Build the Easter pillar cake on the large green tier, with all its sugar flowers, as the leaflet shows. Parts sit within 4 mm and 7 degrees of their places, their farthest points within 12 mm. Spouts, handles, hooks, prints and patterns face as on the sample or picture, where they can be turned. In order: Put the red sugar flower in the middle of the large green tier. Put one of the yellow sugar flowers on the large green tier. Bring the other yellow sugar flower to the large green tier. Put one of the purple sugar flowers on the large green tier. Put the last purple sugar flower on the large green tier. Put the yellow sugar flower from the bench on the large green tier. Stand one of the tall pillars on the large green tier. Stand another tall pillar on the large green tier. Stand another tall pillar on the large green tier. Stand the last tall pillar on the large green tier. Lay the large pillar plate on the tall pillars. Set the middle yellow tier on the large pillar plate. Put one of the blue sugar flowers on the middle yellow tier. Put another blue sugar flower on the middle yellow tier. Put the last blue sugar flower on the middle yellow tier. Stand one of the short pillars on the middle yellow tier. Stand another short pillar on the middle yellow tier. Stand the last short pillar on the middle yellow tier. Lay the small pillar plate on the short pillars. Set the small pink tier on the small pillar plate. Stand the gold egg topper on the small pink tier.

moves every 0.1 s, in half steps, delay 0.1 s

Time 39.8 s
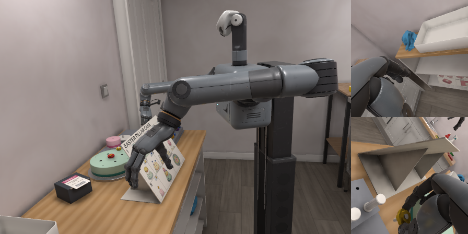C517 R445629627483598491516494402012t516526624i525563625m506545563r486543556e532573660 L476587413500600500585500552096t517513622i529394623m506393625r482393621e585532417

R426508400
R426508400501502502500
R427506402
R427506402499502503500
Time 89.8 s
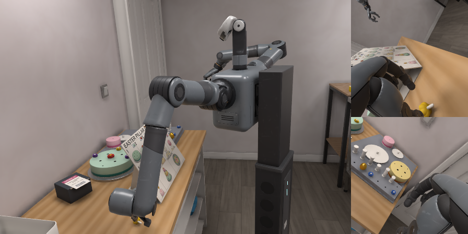C517 R552587700500600500402500519022t517520624i526573625m506543575r487540567e643530641 L454650459474589537456524413023t518481624i526427625m506456575r487460566e490539448

L484522491468484500500
L487520494475486500500
L492518496483492499500
L497520497
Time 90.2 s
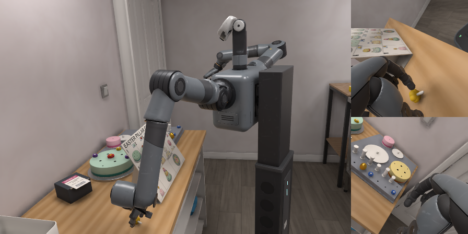C517 R552587700500600500402500519022t517520624i526573625m506543575r487540567e643530641 L451655456472595516466506406023t518481624i526427625m506456575r487460566e491535450

L499520498
L501516497
L505512496
L507510496
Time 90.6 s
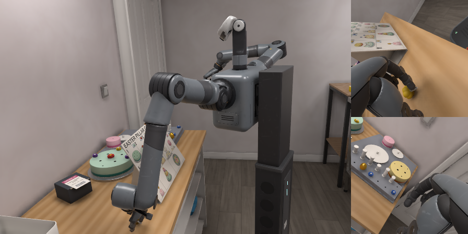C517 R552587700500600500402500519022t517520624i526573625m506543575r487540567e643530641 L451659456472595513467503406023t518481624i526427625m506456575r487460566e490537449

L505508496
L503508497
L503506497
L503504497
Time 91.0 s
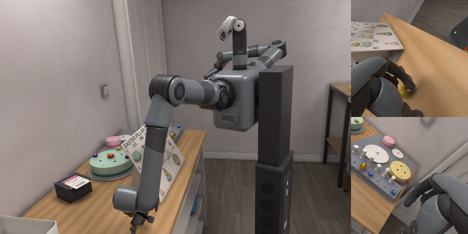C517 R552587700500600500402500519022t517520624i526573625m506543575r487540567e643530641 L452661455472595513467503406023t518481624i526427625m506456575r487460566e490539449

L502498499
L502482499
L502468499
L500466500497500497500
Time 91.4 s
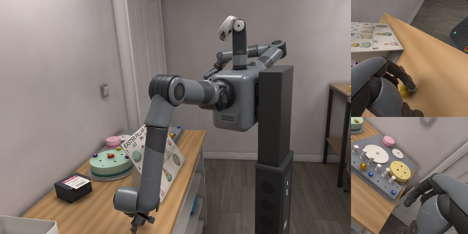C517 R552587700500600500402500519022t517520624i526573625m506543575r487540567e643530641 L452660454472595513467503406023t518481624i526427625m506456575r487460566e490538449

L497472505495500491500
L492480513489502480500
L486486520483506470500
L479488526478506461500
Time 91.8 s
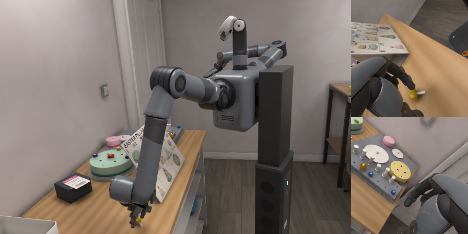C517 R552587700500600500402500519022t517520624i526573625m506543575r487540567e643530641 L452654456479597508467501406023t518481624i526427625m506456575r487460566e491533450

L479490530474506456500
L477494533472506455500
L479498530472506455500
L481506530472506455500
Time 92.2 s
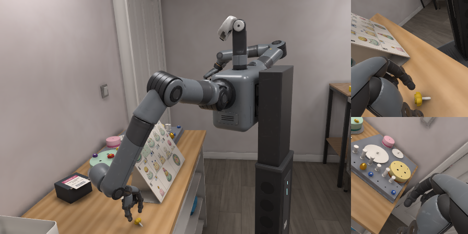C517 R552587700500600500402500519022t517520624i526573625m506543575r487540567e643530641 L449652461510599490461495408023t517481624i526427625m506456575r487460566e488540450

L481514530472506455500
L482518529472506455500
L484518527475506458500
L489514523481506468500
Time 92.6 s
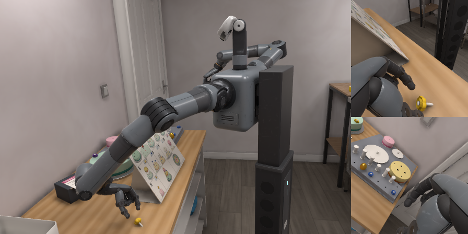C517 R552587700500600500402500519022t517520624i526573625m506543575r487540567e643530641 L446654466540586470454491412023t517481624i526427625m506456575r487460566e480562453

L493510517487506479500
L498504507492502490500
L503502501497500497500
L502500499
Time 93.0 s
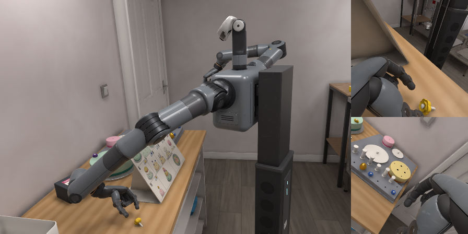C517 R552587700500600500402500519022t517520624i526573625m506543575r487540567e644530641 L444655470553574460449490414023t517481624i526427625m506456575r487460566e474573461

hold
hold
Le493490504
Le490482508
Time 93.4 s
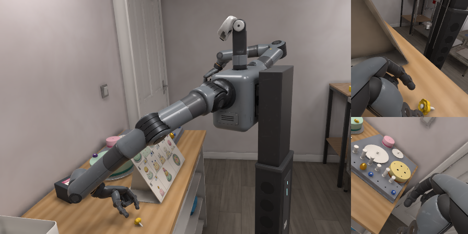C517 R552587700500600500402500519022t517520624i526573625m506543575r487540567e643530641 L444655470553574459449490414023t517481624i526427625m506456575r487460566e474573461

Le487478511
Le487482511
Le487484511
Le486482513
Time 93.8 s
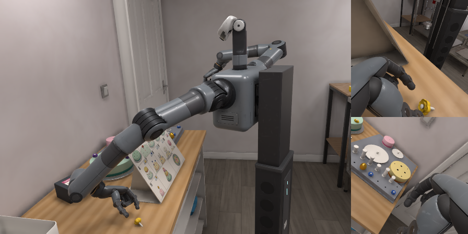C517 R552587700500600500402500519022t517520624i526573625m506543575r487540567e643530641 L444656470554574459449490414023t517481624i526427625m506456575r487460566e471569463

hold
L498498501500502500500e490484514
Le485484518
Le486488515
